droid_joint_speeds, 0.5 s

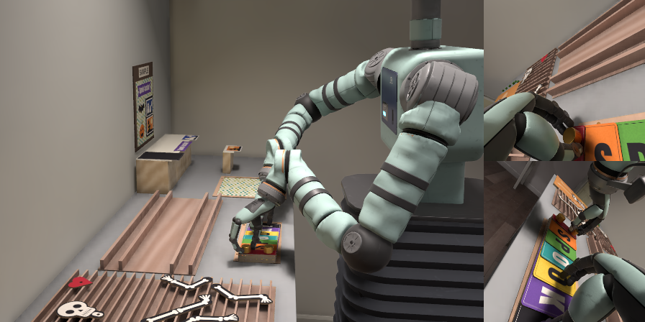R joints 50 51 -77 116 54 -42 29, 364 -60 16, 3 6 -100, 39 92 7, 60, tips 13 3 104, 20 76 105, 5 75 105. L joints 24 17 -45 114 45 -145 139, 394 112 32, 0 -1 -100, -81 -59 0, 20, tips 12 -23 105, 20 -56 105, 5 -56 105. Torso joints 281. Base. Camera 317 1202 505, 8 -97 -25, -100 -9 2

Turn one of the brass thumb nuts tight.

[0.00, 0.00, 0.00, 0.00, 0.00, 0.00, 0.00, 0.29, 0.000, 0.000, 0.000, 0.000, 0.000, 0.000, 0.000, 0.003, 0.002, 0.21, 0.48, -0.31, 0.20, 0.00, 0.70, -0.54, 0.99, 0.002, -0.009, -0.002, 0.000, 0.004, -0.002, 0.000, 0.005, -0.001, 0.000, 0.000, 0.000, 0.000]
